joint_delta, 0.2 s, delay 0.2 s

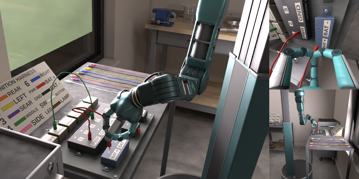R joints -55 11 102 -59 -103 -81, 421 241 895, 44 5 -90, -53 82 -21, 0, tips 0 -10 137, 4 3 136, -9 5 137. Torso joints 711. Base. Camera 435 888 1397, -11 -88 -46, -99 9 6

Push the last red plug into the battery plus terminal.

R500497498502503505499t500509493i490494492m512493490 B500500500
